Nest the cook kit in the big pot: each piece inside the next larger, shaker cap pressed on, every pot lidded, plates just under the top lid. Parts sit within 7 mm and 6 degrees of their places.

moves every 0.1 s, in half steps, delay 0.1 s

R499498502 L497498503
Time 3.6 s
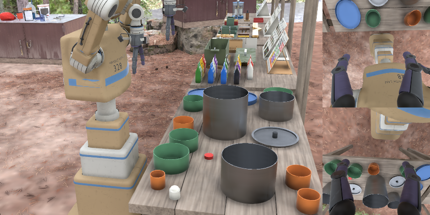C520 R474603655500600500522500598126t500426646i500574647e447529606 L511579712500600500478500402126t500575646i500426647e470523751

Rt500498499i500503499
Rt500490494i500510495
Rt500481487i500520488 L499498502
Rt500477483i500524484
Rt500482486i500520486
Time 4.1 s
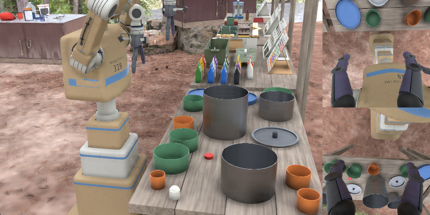C520 R474603655500600500522500598126t500408635i500590637e447529606 L511579712500600500478500402126t500575646i500426647e469523751

hold
hold
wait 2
Lt500502499i500498499
Lt500510494i500490495
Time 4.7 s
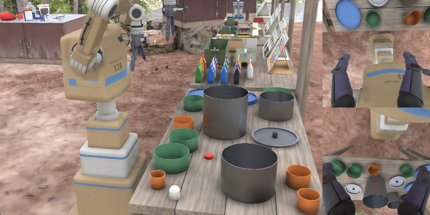C520 R474603655500600500522500598126t500398627i500602629e447529606 L511579712500600500478500402126t500575646i500426646e469523751

Lt500519488i500480489
Lt500523483i500476484
Lt500519485i500480486
Lt500510491
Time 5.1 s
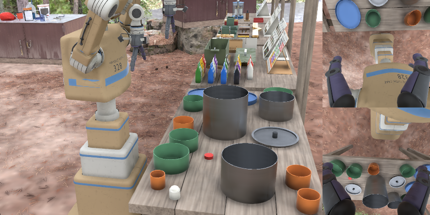C520 R474603655500600500522500598126t500398626i500602629e447529606 L511579712500600500478500402126t500596632i500406635e469523751

Lt500503497
hold
hold
R497494503e508500500 L497494503e501496504
R497484503e518498497 L497484503e497482511
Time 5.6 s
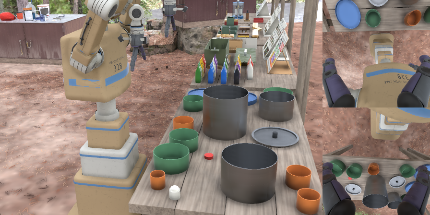C520 R474603655500600500522500598126t500398626i500602629e447530606 L511579712500600500478500402126t500602626i500398629e469522752

R499470502e524490498 L497472503e492466517
R499458502e524480498 L499458502e491456513
R496448501e523472500 L499446502e488452508
R496446501e518468504 L497444503e489452505
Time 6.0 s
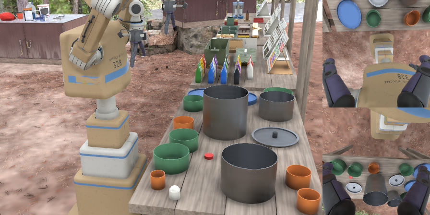C520 R474597655500600500522500598126t500398626i500602629e450527605 L511573712500600500478500402126t500602626i500398629e467516754

R499450502e512466505 L497450503e495456503
R499452502e507462504 L499454502e497456505
R499456502e503460503 L499456502e499458504
R499462502e502462501 L499460502e501458504
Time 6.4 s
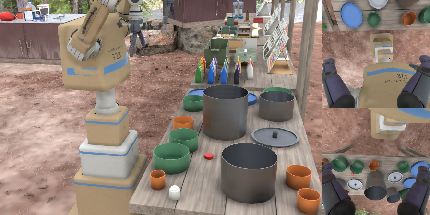C520 R474586655500600500522500598126t500398626i500602629e453519605 L511563712500600500478500402126t500602626i500398629e465506755

R497458503e501460502 L499458502e501458504
R496456501e500458500 L499456502e501458502
R498456501e500458500 L496456501e501458502
R499458502e502460501 L496458501e501458504
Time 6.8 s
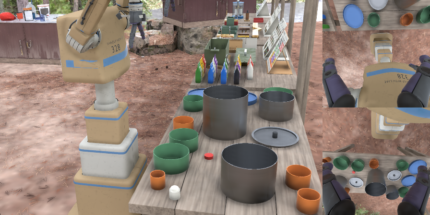C520 R474577655500600500522500598126t500398626i500602629e453510606 L511554713500600500478500402126t500602626i500398629e464497756

R499456502e501460502 L499458502e501458504
R499458502e500460500 L499460502e501458504
R497466503e506464498 L499466502e504458507
R497480503e508476498 L499478502e506468507
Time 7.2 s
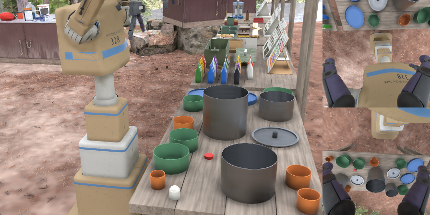C520 R474568655500600500522500598126t500398626i500602629e453500606 L511544712500600500478500402126t500602626i500398629e464485757

L499490502
hold
hold
hold
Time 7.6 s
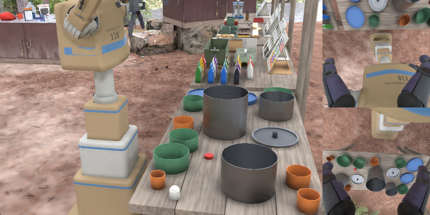C520 R474567655500600500522500598126t500398626i500602629e454498605 L511543712500600500478500402126t500602626i500398629e464483758

hold
R510510485t500510508i500489506e491500490 L501516518t500490508i500511506
R521524463t500512510i500487508e480500479 L506538538t500488510i500514508e526502534
R532538442t500511509i500487508e473504468 L509560556t500489509i500512507e546506554
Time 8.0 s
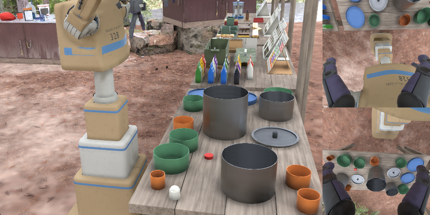C520 R476569651499600500522500598126t500406633i500594634e451498603 L512547716500600500478500402126t500594633i500406634e466483762

R537546430t500513509i500488508e472506466 L511570565t500487510i500511508e560514569
R534552418t500513509i500488509e470506467 L513578573t500487509i500511508e568524577
R527552414t500513508i500489508e476512465 L514580575t500487508i500512508e571534578
R515552411t500511505i500488506e484526457 L512580574t500488505i500513507e573546578
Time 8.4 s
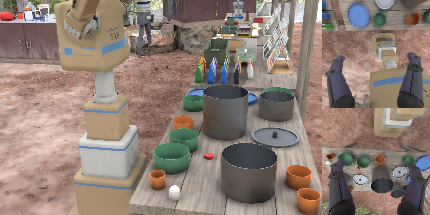C520 R483579637499600500522500598126t500419642i500583642e447500597 L515561728500600500478500402126t500581643i500417641e476486774

R507552411t500502501i500493503e487538452 L511578572t500491502i500513504e562548570
R500554407t500510503i500480506e484544448 L513578573t500493501i500512502
R492554409t500499500i500497501e478546448 L513578571i500512501e539548560
R480552412t500501500e472546450 L509574566t500497500i500505500e538552556
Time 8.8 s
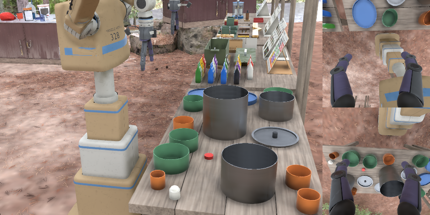C520 R485591617499600501522499598122t500429647i500568648e443507587 L518579744500600500478500402120t500569646i500433647e489495790

R474554410t500503501i500495501e463550448 L511570563t500493500i500504500
R476554409t500501500i500503499e463550454 L508556552t500496502i500509502
R482552412498500499500t500499500e469554461 L503536534t500499500i500502500
R490554409i500506498 L501518518t500499499
